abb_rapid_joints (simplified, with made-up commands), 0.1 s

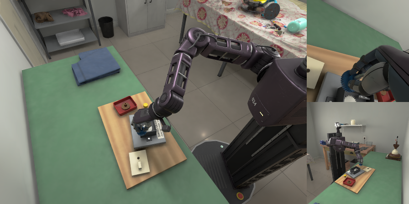R joints 105 12 -113 87 -114 70 -86, 587 18 136, 2 0 -100, 98 -19 2, 9, tips 13 29 104, 20 49 105, 5 52 105, -8 34 49, -18 34 44. Torso joints 646. Camera 588 368 738, -8 -63 -77, -100 9 3
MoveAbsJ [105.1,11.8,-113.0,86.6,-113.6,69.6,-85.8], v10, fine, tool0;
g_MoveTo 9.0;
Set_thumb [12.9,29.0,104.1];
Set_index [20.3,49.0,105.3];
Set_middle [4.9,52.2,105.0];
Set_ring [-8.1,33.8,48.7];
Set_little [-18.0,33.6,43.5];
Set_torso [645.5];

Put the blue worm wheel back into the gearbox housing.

MoveAbsJ [108.9,20.4,-117.4,96.4,-114.9,66.6,-84.2], v400, fine, tool0;
g_MoveTo 0.0;
Set_thumb [14.3,42.4,99.1];
Set_index [18.2,42.0,102.3];
Set_middle [4.6,44.8,101.9];
Set_ring [-8.2,34.0,48.5];
Set_little [-17.7,33.7,43.3];
